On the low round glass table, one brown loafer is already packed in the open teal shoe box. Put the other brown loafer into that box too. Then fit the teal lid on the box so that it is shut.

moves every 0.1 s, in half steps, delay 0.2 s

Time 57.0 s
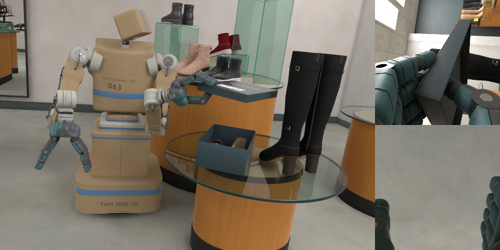C515 R387643563504598480598500520156t500404681i543593684m514593684r486593684l457593684e352619640 L530552586591465478534594491000t500511677i543488682m514488682r486488682l457488682e471623668

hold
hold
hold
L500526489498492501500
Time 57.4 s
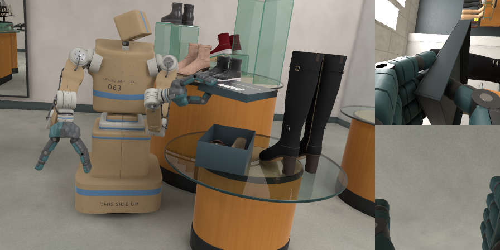C515 R387643563504598480598500520156t500404681i543593684m514593684r486593684l457593684e352620640 L530552586591465478534594491000t500511677i543488682m514488682r486488682l457488682e471623668

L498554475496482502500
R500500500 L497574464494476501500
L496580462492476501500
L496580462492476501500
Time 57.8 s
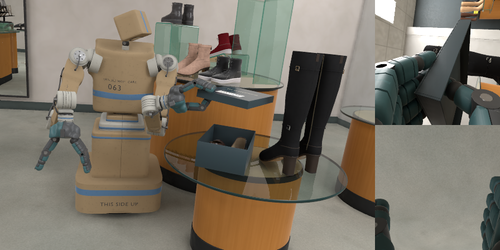C515 R387644563504598480598500520156t500404681i543593684m514593684r486593684l457593684e352620640 L529560583593465487534594492000t500511677i543488682m514488682r486488682l457488682e471622665

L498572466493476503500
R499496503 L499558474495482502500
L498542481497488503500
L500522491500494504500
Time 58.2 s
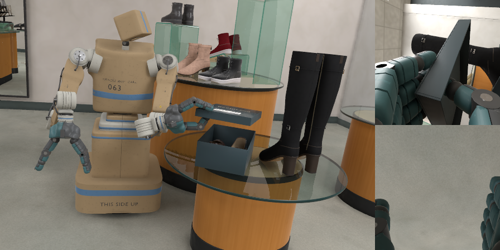C515 R387644563504598480598500520156t500404681i543593684m514593684r486593684l457593684e352620640 L529578575593465507535593492000t500511677i543488682m514488682r486488682l457488682e474613654

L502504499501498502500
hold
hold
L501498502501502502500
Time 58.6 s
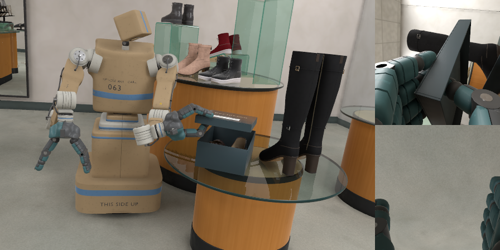C515 R387644563504598480598500520156t500404681i543593684m514593684r486593684l457593684e352620640 L529582573593466512535593493000t500511677i543488682m514488682r486488682l457488682e475608648

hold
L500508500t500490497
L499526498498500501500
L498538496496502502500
